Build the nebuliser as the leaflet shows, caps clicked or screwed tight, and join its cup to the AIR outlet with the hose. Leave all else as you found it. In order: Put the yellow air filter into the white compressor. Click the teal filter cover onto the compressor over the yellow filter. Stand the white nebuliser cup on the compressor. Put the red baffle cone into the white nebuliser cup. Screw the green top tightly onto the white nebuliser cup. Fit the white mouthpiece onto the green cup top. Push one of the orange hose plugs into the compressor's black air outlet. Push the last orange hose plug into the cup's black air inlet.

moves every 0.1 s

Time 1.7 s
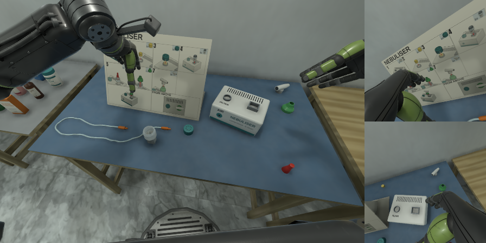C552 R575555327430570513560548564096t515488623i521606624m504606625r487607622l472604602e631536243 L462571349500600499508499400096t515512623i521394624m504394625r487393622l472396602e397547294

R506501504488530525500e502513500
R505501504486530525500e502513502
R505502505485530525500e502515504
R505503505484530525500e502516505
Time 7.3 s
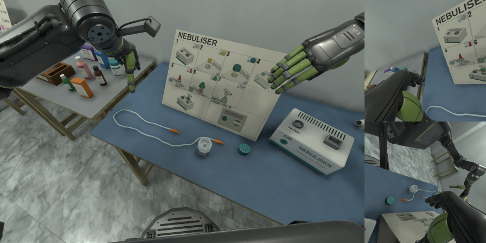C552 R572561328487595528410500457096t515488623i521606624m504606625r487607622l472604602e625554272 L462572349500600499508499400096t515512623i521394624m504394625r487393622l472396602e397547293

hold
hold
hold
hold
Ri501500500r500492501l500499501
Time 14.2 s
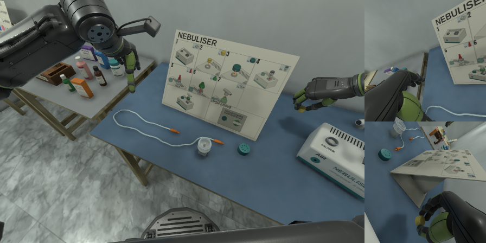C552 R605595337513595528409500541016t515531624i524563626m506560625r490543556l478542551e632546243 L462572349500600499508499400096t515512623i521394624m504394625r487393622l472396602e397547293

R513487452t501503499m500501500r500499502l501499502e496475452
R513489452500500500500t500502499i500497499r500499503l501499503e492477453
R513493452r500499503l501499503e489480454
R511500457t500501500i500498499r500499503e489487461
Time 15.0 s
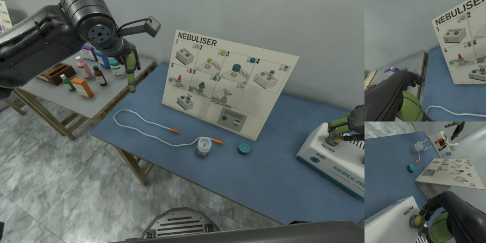C552 R614593308513595528409500542016t515531624i524563626m506561625r490542560l478540554e626534214 L462572349500600499508499400096t515512623i521394624m504394625r487393622l472396602e397547294

Rt501506499m500498500l500501498
Rt501504499i499495499m500499500
Rt501503500i499496499l500500501
R500499500t501502500i499497499m500500499r500499502
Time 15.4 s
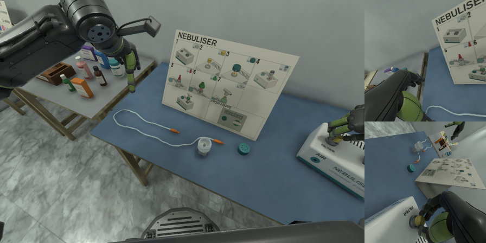C552 R614593308513595528409500542016t515531624i524563626m506561625r490542558l478541553e626534214 L462572349500600499508499400096t515512623i521394624m504394625r487393622l472396602e397547294

Rr500499503l501499502
R500499499t501502499m500501500r500499503l501499502
Ri500498499r500500503l501499502
Rt500502499r500500502l500500502
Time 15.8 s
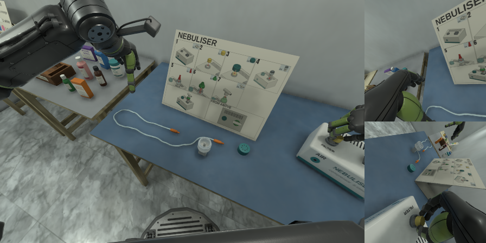C552 R614593308513595528409500541017t516530624i524563626m506561625r490541562l479540556e626534214 L462572349500600499508499400096t515512623i521394624m504394625r487393622l472396602e397547294

Rt500501500m500499500r500500502l500500502
R499500500501500500500t501506499i499497499m500498499r500500501l500500501
R498503499503500499500t501509498i499495499m500496499r500500498l500500498
R498505499503500499500i499496499m500497499
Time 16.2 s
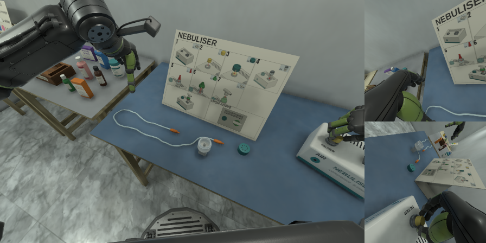C552 R614594308513595530409499542016t515531624i524563625m506560625r490541563l478540557e626534214 L462572349500600499508499400096t515512623i521394624m504394625r487393622l472396602e397547294

R499506499t501506498r500500497l501501498
R499505499501500500500t500504499m500499500r500501497l501501498
Rt500503499i500496499r500501499
Rt501502499i500497499m500501500l500499500
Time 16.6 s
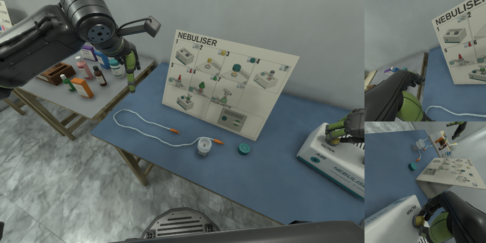C552 R614596308513594532409499542015t514531624i524563625m506560625r490542559l479541554e626535213 L462572349500600499508499400096t515512623i521394624m504394625r487393622l472396602e397547294

Rt502502500r500499502l500499502
Rt502501500r500499502
Rt502503500
Rm500499500 Li501500500r500508501l500501501
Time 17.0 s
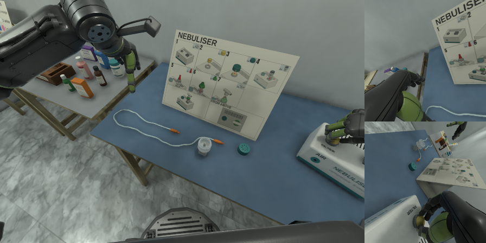C552 R614596308513594531409499542016t515531624i524563625m506561625r490541561l479540555e626535213 L462572349500600499508499400096t515512623i521394624m504394625r487393622l472396602e397547294

Li502500500m501500500r500538496l502520507
R499499500 Li502500500m502500500r502563471l505552498
Lr502554450l507563471
Lr502527451l505542452
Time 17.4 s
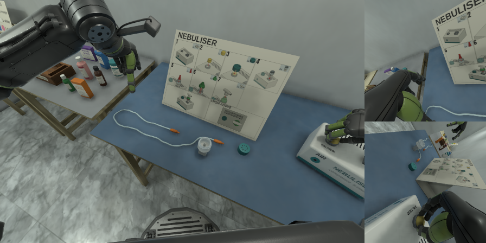C552 R614596308513594532409499542016t515531624i524563625m506560625r490541561l479540556e626535213 L462572349500600499508499400096t515512623i523394624m506394625r489455595l477448600e397547294

Lr501505473l502513461
Ll500499482
Lr500499497l500499496
Rt501501500i500499500 Lr500500498l501500498
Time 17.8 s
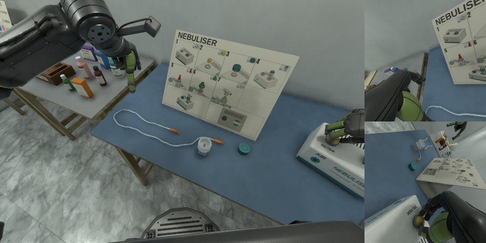C552 R614596308513594532409499542016t515531624i524563625m506560625r490541561l479540556e626535213 L462572349500600499508499400096t515512623i523394624m506394625r490460567l478461561e397547294

R499498500t499500500i500500501m500501500 Lr500500499
Rt500498500i500502500m500502500
R500497499t500496500i500504500m500505500
R498490499t500490500i500510499m500512500r500500501l500500501
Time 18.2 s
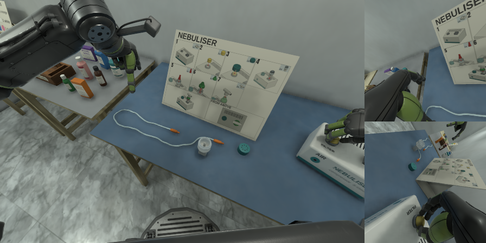C552 R614596308513594531409499542018t515530624i524564626m506562625r490541561l479540556e626534213 L462572349500600499508499400096t515512623i523394624m506394625r490460566l479461560e397547294

R494477500499498501500t500479500i500521500m500522500r500500502l500500502
R482475501497496501500m500520500r500499503l500499502
R465484503494493502500r500500502l501499502
R453495504493491502500r500500502l500500502e507503521
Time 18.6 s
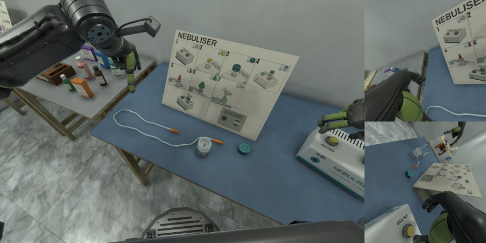C552 R606588308510596528407499536060t515510625i524585626m506585625r490540564l478539558e626533216 L462572349500600499508499400096t515512623i523394624m506394625r490460566l479461560e397547294

R449503505493491503500t500498500r500500502l500500502e509508526
R449509505493491502500l500500501e509509531
R450513504493490502500e509513535
R451515503493490502500
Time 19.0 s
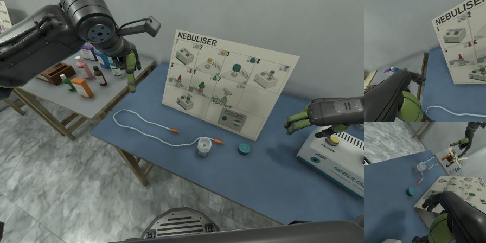C552 R584592310504598518403500522063t515508625i524585626m506586625r490540566l478539560e630537229 L462572349500600499508499400096t515512623i523394624m506394625r490460566l479461560e397547294

R451516504493491502500
R452520504493491501500
R453523504493491501500
R458526503493491501500
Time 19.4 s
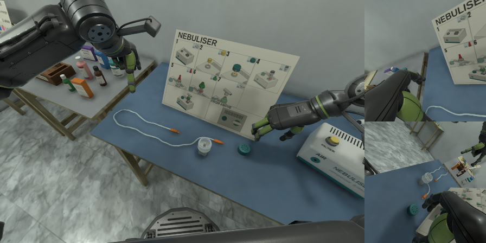C552 R564601311500600507400500509063t515507625i524585626m506586625r490540566l478539560e632550248 L462572349500600499508499400096t515512623i523394624m506394625r490460566l479461560e397547294

R465530502493491500500
R476524501495494500500
R488511500498497500500
R497501499
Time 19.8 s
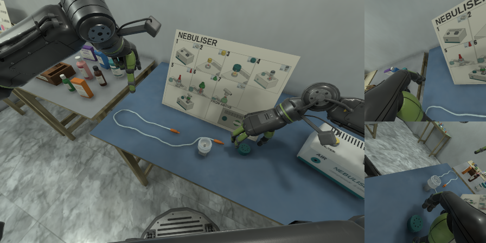C552 R554610311500600499400500499063t515507625i524585626m506586625r490540566l478539560e629561260 L462572349500600499508499400096t515512623i523394624m506394625r490460566l479461560e397547293

hold
hold
R500511499t500511500i499488500m500488500
R500522498
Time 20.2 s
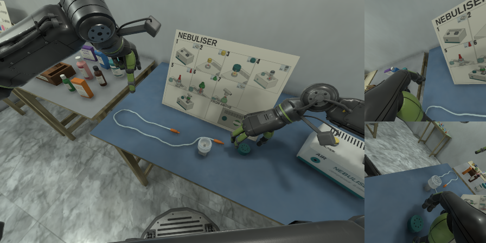C552 R554612312500600500400500499059t515509625i524583626m506584625r490540566l478539560e629562261 L462572349500600499508499400096t515512623i523394624m506394625r490460566l479461560e397547293

R499521498t500511500i500488500m500488500
R499512499t500510500m500495500
R499505499t500504500i500495500m500495500
Rt500503500m500496500
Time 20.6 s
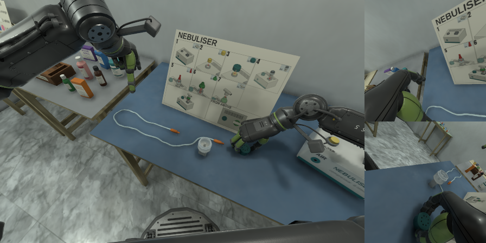C552 R554619311500600500400500499035t515522625i524571626m506572625r490540566l478539560e628563260 L462572349500600499508499400096t515512623i523394624m506394625r490460566l479461560e397547293

Rt501507498i499495499m500496499
Rt502527492i499488496m499490496r500500498l501501498
Rt504541483i498480493m499483492r500500497
Rt504538484l501500497
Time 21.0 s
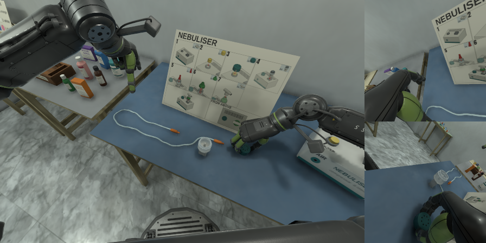C552 R554619311500600500400500499031t515524624i524569625m506570625r490540564l479540558e628563260 L462572349500600499508499400096t515512623i523394624m506394625r490460566l479461560e397547293

Rt504537485i497480494m500482493r500500497l500500497
Rt504535487m500483494r500500497
Rt503531489i497483495m500485495l500500498
Rt502526492i498486496m500488496r500500497l501501498
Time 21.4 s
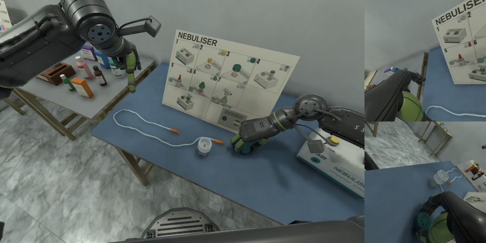C552 R554619311500600500400500499031t515524624i524569625m506570625r491540561l479540555e628563260 L462572349500600499508499400096t515512623i523394624m506394625r490460566l479461560e397547293

R500497499t501518495i498490497m500491497l501501498
R504484499500502500500t501513497i499492498m500494498r500501497l500501498
R510470499500504500500t501511498i499493499m500495499l500500498
R523464498500505500500t501513497m500494499r499501498l500501498
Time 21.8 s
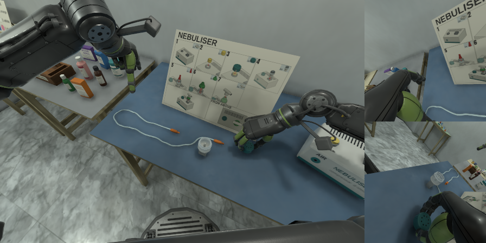C552 R556613311500600500400500502032t515523624i524569625m506570625r491541558l479541552e629560258 L462572349500600499508499400096t515512623i523394624m506394625r490460566l479461560e397547293

R534465496500506500500t502520495i498490498m500491498r499501499l500501499
R542468497500507500500t502522494i498488497m500490497r499501499
R545472497500508500500t502523494i498487497m500489496r500501499
R546476497500507500500r500501499l500500499
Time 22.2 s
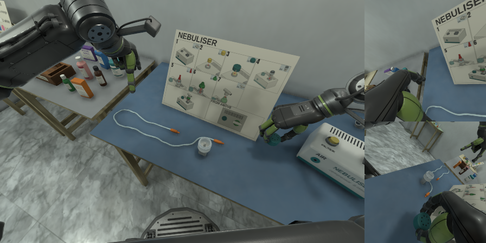C552 R573599310500600500401500512032t515523624i524569625m506570625r490542557l478542551e632547245 L462572349500600499508499400096t515512623i523394624m506394625r490460566l479461560e397547293

R547478496500507500500t502522494i499488497r500501499e499481473
R548480496500507499500
R549482496500508499500t502520495i498489497m500491497
R549485496499507499500t502519495i498490497
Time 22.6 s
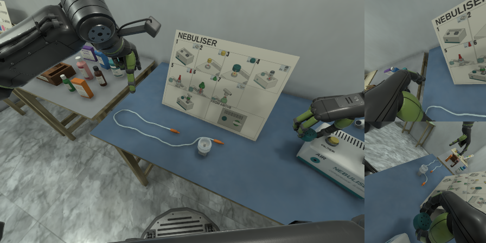C552 R594591309500600500403500523031t515523624i524569626m506570625r490543556l478542551e631539234 L462572349500600499508499400096t515512623i523394624m506394625r490460566l479461560e397547293

R549489496500507500500
R543499497500507500500t502518496
R535507497500506499500t502521495i498489498
R519507498
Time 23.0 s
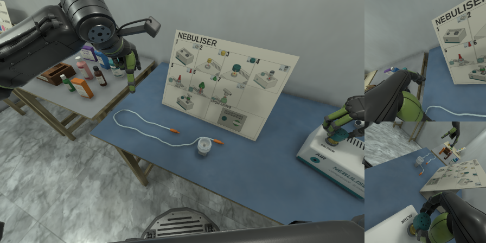C552 R613590308499600500406499533032t515523624i524569625m506570625r490543556l478542551e630536230 L462572349500600499508499400096t515512623i523394624m506394625r490460566l479461560e397547294

hold
hold
Rt501518495i499490497m500492497
Rt501516497i499491498m500493498
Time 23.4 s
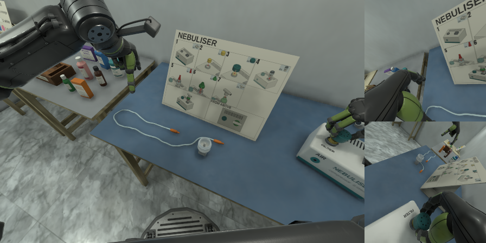C552 R614591308500600500406500533032t515523624i524569626m506570625r490543556l478542551e630536230 L462572349500600499508499400096t515512623i523394624m506394625r490460566l479461560e397547293

Rt501514497i499492498
R499500499499500500500
R498503499t501514497m500494498
R498506500i499493498
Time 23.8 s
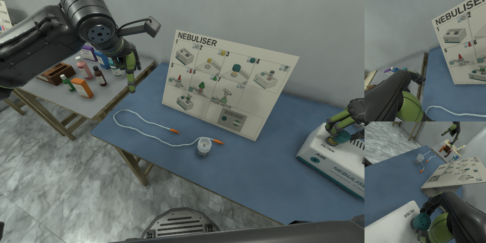C552 R614592308500600499406500534032t515523625i524569626m507570625r490543556l478542551e630536231 L462572349500600499508499400096t515512623i523394624m506394625r490460566l479461560e397547293

R498509500500500501500t501513497
R499510499
R499510499t501515496i499492498
R499508499t502519496i498491498m499492498
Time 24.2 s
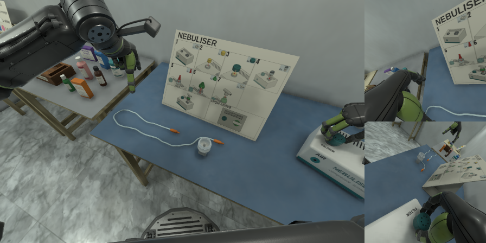C552 R614596308499600499406499534032t515522624i524569625m507570625r490543556l478542551e630537231 L462572349500600499508499400096t515512623i523394624m506394625r490460566l479461560e397547293

R499507499t502521494i498489497m499491497
R499506499t502523494i498488497m500490497
R499509499m500490497
R499511499t502525493i498488497m500489497
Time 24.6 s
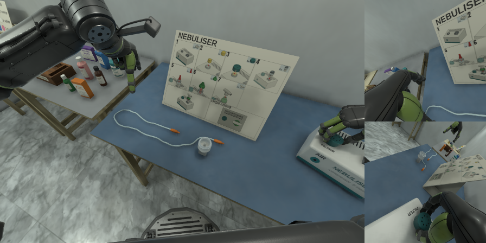C552 R614598309499600500406499534031t515523624i524568625m506569625r490543556l478542551e631537232 L462572349500600499508499400096t515512623i523394624m506394625r490460566l479461560e397547294

R499513499i498487497
R499514499
Rt502526493m500489497
R499513499
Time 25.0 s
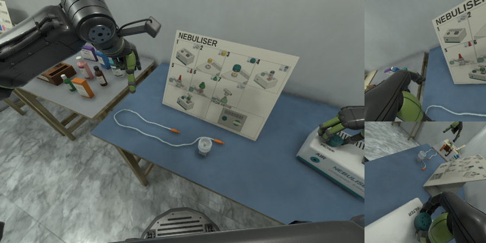C551 R614599309499600501406499534031t515522624i524567625m506568624r490543556l478542551e631537232 L462572349500600499508499400096t515512623i523394624m506394625r490460566l479461560e398547294

hold
R499510500
R500505500e501505501
R500500500
